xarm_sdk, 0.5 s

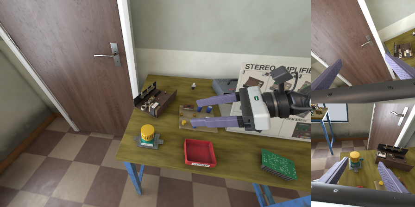R 396 -207 1021, 48 72 -50, 82 -58 -5, 90. L 360 305 1289, 92 -23 -32, -34 -88 -33, 128. Base. Head -11 43. Camera 151 -16 1318, 72 -14 -68, -19 -98 0
right.set_servo_cartesian([395.7, -207.0, 1021.3, -174.7, -59.6, 50.2])
right.set_gripper_position(598)
left.set_servo_cartesian([359.6, 305.2, 1289.2, -134.7, -62.5, -63.0])
left.set_gripper_position(850)
base.move(0.0, 0.0, 0.0)
head.move(-11.0, 43.1)

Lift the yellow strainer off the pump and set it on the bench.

right.set_servo_cartesian([416.3, -125.1, 968.9, -178.6, -49.9, 58.0])
left.set_servo_cartesian([359.7, 305.3, 1289.2, -134.7, -62.5, -63.1])
base.move(-0.1, 0.0, 0.0)
